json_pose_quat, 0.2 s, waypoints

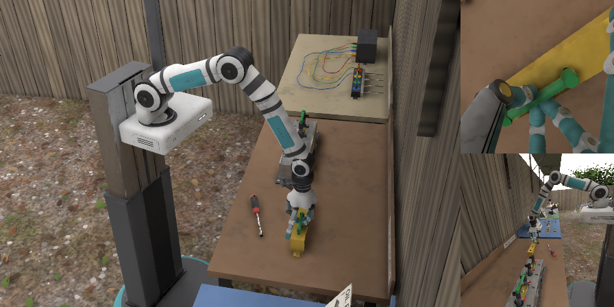R 619 75 92, 1 0 -100, 96 28 0, 8, tips 0 -13 146, 101 -33 139, 6 9 147, -7 9 146, -101 -33 139. Base. Camera 1183 -1250 1346, -45 70 -55, 85 52 -5
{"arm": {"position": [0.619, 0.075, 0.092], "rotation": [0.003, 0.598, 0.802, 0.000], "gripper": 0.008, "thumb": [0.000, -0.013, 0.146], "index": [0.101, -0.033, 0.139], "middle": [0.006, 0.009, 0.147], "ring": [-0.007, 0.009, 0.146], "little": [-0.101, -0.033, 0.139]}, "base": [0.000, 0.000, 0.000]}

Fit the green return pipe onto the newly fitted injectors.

{"arm": {"position": [0.611, 0.091, 0.128], "gripper": 0.000, "thumb": [0.000, 0.003, 0.136], "index": [0.095, -0.031, 0.143], "middle": [-0.002, -0.004, 0.138], "ring": [0.001, -0.001, 0.138], "little": [-0.097, -0.032, 0.141]}}
